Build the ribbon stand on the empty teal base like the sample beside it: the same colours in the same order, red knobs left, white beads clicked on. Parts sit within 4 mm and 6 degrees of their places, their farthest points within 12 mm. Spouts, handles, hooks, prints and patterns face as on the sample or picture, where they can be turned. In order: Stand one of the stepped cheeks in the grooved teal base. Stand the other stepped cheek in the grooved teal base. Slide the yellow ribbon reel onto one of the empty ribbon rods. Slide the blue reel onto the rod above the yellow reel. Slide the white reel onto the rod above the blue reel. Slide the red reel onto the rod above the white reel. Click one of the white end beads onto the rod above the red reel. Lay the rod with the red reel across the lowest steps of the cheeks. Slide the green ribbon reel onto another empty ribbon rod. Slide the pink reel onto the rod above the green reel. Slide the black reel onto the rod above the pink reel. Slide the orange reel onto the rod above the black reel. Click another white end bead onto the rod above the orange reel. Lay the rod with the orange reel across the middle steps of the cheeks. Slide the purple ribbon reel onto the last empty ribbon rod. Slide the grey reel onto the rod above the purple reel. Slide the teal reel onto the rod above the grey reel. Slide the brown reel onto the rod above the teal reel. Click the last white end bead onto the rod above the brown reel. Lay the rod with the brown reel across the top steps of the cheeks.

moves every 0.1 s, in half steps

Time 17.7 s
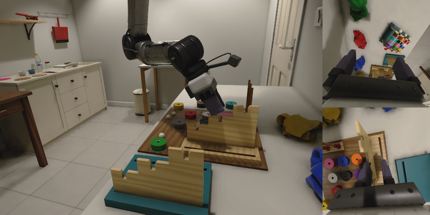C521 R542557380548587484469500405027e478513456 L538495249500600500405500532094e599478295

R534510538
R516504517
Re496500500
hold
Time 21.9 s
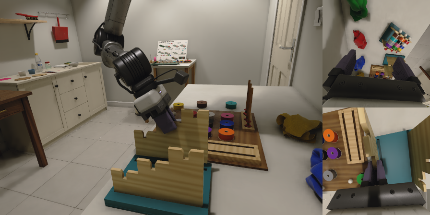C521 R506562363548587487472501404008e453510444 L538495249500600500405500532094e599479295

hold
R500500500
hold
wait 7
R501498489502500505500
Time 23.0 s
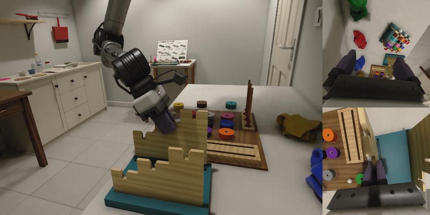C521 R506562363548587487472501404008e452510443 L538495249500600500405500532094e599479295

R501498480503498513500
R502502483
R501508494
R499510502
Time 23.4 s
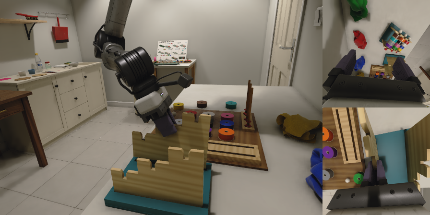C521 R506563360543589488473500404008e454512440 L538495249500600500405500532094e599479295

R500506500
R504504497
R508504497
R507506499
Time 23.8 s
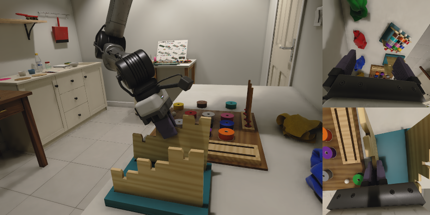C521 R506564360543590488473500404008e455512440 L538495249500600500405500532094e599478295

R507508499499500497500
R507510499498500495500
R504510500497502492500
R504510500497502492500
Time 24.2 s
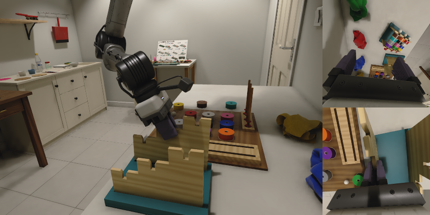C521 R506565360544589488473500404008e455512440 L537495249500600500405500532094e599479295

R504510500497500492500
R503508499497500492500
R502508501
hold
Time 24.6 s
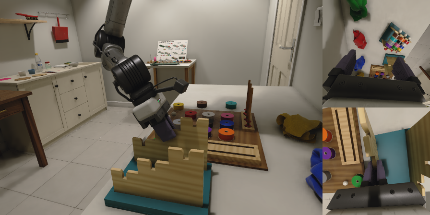C521 R505566360547587487473500404008e454512441 L538495250500600500405500532094e599479295

R504504500499500497500
hold
hold
R503512499
R501520498500500500500
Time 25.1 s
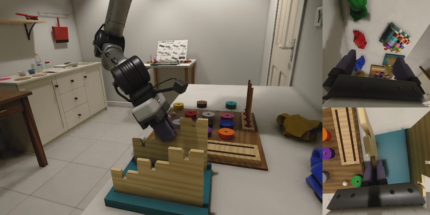C521 R505566360548587486473500404008e454512441 L538495249500600500405500532094e599479295

R503522499
R505524498
hold
hold
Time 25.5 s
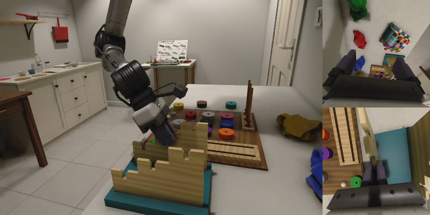C521 R505569360548587487473501404008e455512440 L537495250500600500405500532094e599478295

R503508499
R502504501500500500516
R502502501
hold
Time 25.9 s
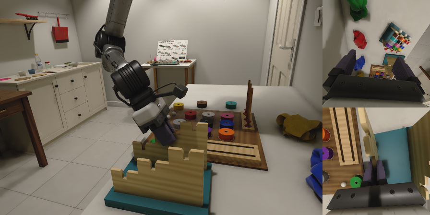C521 R505569360548587487473501404008e454512440 L538495249500600500405500532094e599479295

hold
hold
hold
hold
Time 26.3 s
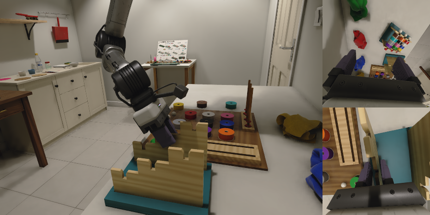C521 R506569360548587487473501404024e455512441 L538495249500600500405500532094e599479295

hold
R500484500
R499468502500500500540
R500458513498496499500
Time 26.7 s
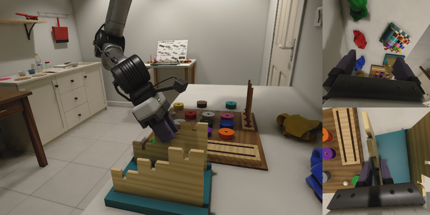C521 R506564360548587487473500404024e454511441 L538495249500600500405500532094e599478295

R504456531498492499500e474478520
R510462564499486497500
R512468590500478496500
R514474604500476496500
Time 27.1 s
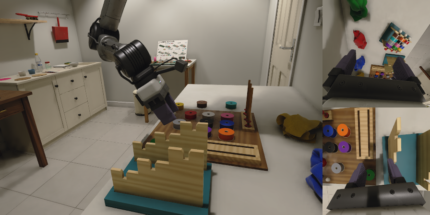C521 R508556375551586492485500401059e448505449 L538495249500600500405500532094e599478295

R516476605500476496500
R516478605500474496500
R516478605500474496500
R516482605500474496500
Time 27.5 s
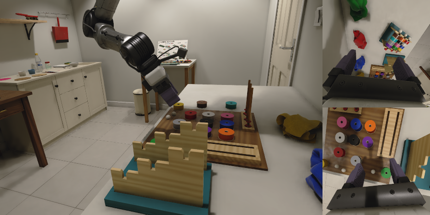C521 R511551398554584502504500400064e441492460 L538495249500600500405500532094e599478295

R515488607501474494500
R515498607501474494500
R513506606502474496500
R514518604502474496500
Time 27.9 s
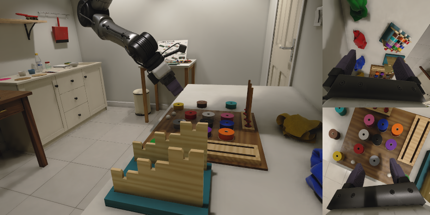C521 R514552421556582513523500403064e436481467 L538495249500600500405500532094e599478295

R514526604501474494500e490474511
R513536601503474495500
R510542598502476496500
R514546595502476496500
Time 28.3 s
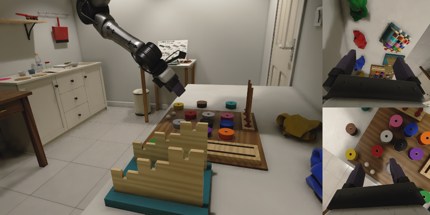C521 R516558440555580523539500408064e435477470 L538495249500600500405500532094e599479295

R511548596502474496500
R511548596502474496500
R509548595502476496500
R511546591504476497500
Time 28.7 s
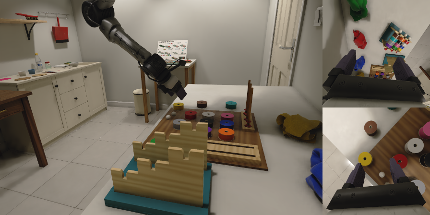C521 R519570463552578535557499418064e439479472 L538495249500600500405500532094e599479295

R510544586504476497500
R507534565502482496500
R503520542501490498500
R502508519502496501500
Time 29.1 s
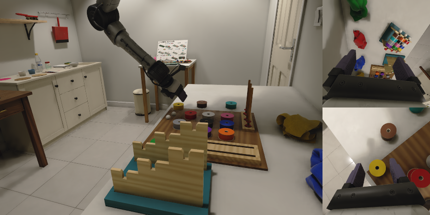C521 R520576475549577542566499425064e444482474 L538495249500600500405500532094e599479295

R502502505502498501500
hold
R498500499
hold
hold
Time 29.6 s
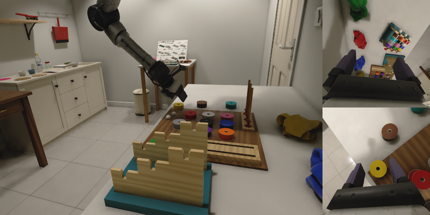C521 R521577476548576543566500425064e444482474 L538495249500600500405500532094e599479295

hold
R500510500
R500522500
R501536498
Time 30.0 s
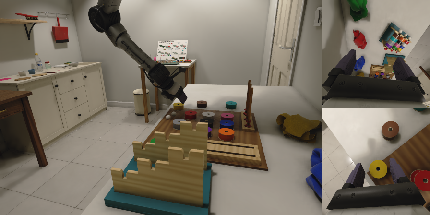C521 R520580476548576543567500425064e445484473 L538495249500600500405500532094e599479295

R501544498498500499492
R500538500
R500526500
R500514500
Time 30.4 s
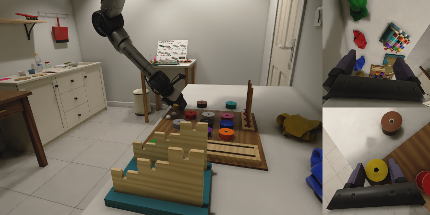C521 R521587476548577542567499425056e448488472 L538495249500600500405500532094e599479295

hold
hold
R498498499502500501492
hold
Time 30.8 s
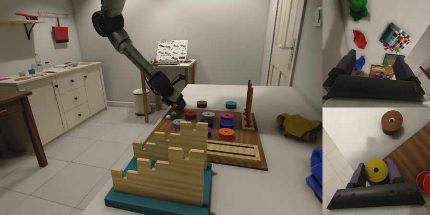C521 R520587476548576543567500425051e448489472 L538495249500600500405500532094e599479295

R500500500
hold
R500500500498500499496
hold
hold
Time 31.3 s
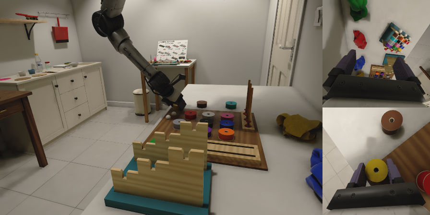C521 R520587476548577542567499425051e448489472 L538495249500600500405500532094e599479295

R502486501
R504470497
R513458484
R528456463
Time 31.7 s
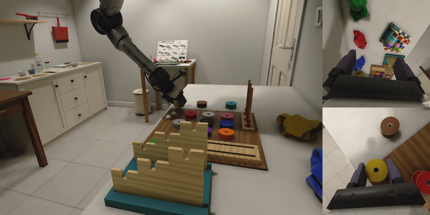C521 R521583475548577542567499425051e447486473 L538495249500600500405500532094e599479295

R546456441e512512499
R558456427e523524494
R563458422e533532492
R564458420
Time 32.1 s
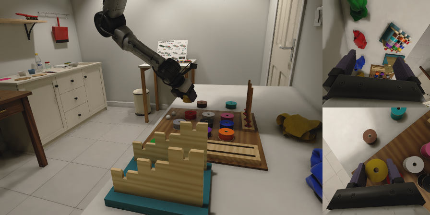C521 R533572460548577542567499425051e451490472 L538495249500600500405500532094e599478295

R562460419
R562458419
R561458421
R563458422
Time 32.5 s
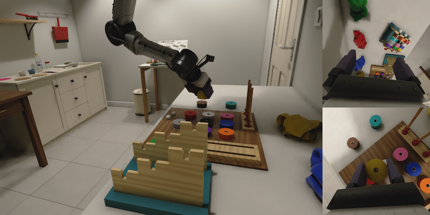C521 R544564445548577542567499425051e462499469 L538495249500600500405500532094e599478295

R564458420
R564460420
R562458419
R564458420e577548447
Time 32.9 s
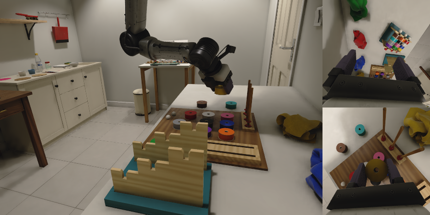C521 R560554426548577542566499425051e478510462 L538495249500600500405500532094e599478295

R561458421e578544441
R558462427e577536443
R544470446e559524456
R528480463
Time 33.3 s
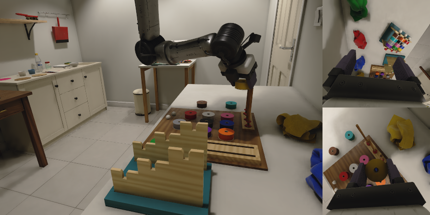C521 R572546411548577542567499425051e493518450 L538495249500600500405500532094e599479295

R513490484
R505498496
hold
hold
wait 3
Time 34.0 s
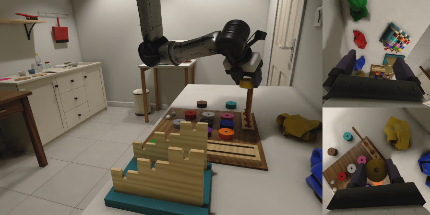C521 R573545408548577542566499425051e496519448 L538495249500600500405500532094e599479295

R512502511
R525504522
R533508528
R529512526
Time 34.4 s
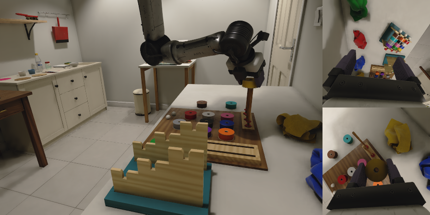C521 R578546412548577542567499425051e498518450 L538495249500600500405500532094e599479295

R519518516
R506524505
R500542500
R498562499
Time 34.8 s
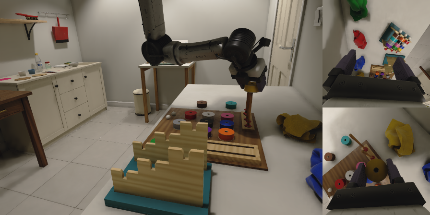C521 R580552414548577542567499425051e498517451 L538495249500600500405500532094e599479295

R498578499
R498586499
R498588499
R498582499e498508478
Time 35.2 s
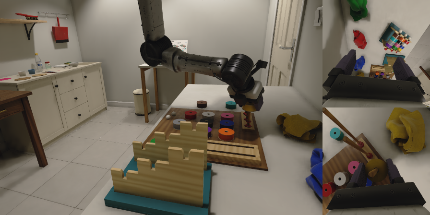C521 R580570414548576543567499425051e498519448 L538495249500600500405500532094e599479295

R498560499e498506481
R500536500499500502513e501504489
R500516500
hold
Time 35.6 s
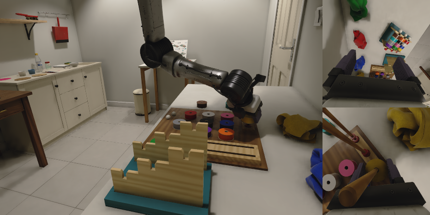C521 R580579414548577542567500425051e498520445 L538495249500600500405500532094e599479295

hold
hold
hold
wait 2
R494488495
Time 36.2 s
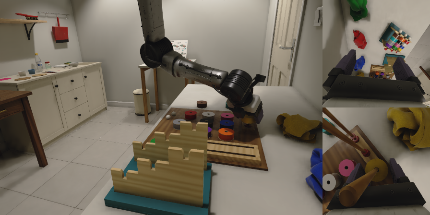C521 R580579414548577542567500425064e498520445 L538495249500600500405500532094e599479295

R484476487
R470460480500496500500
R459452479500490500500
R455466495502480501500
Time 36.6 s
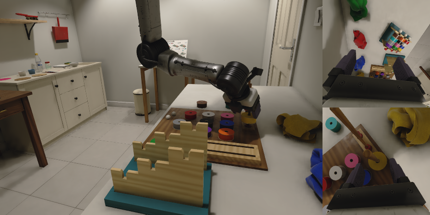C521 R574571411546577544569500428064e493520445 L538495249500600500405500532094e599479295

R460488513503470499500
R466506523501466498500
R468516522500466500500
R469522520502464501500
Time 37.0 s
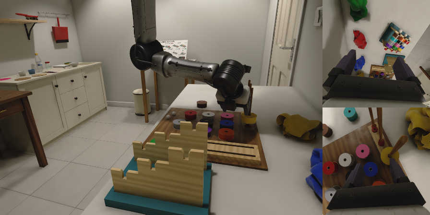C521 R566571414535577554584500445064e488521441 L538495249500600500405500532094e599479295

R473524518502464501500
R477524515500468500500
R480520512500476500500
R489512508500486500500
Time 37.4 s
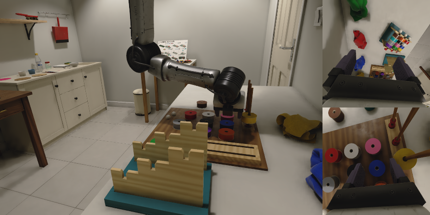C521 R561576418522577561594500466064e486522436 L538495249500600500405500532094e599479295

R496504503
hold
hold
hold
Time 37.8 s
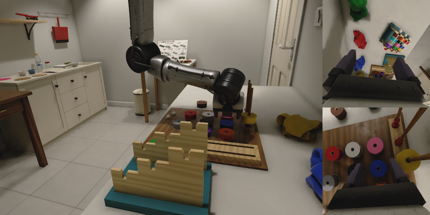C521 R560576418520577561595500468064e486522435 L538495249500600500405500532094e599479295

R502510501
R502522501
R501536498
R501544498500500500492
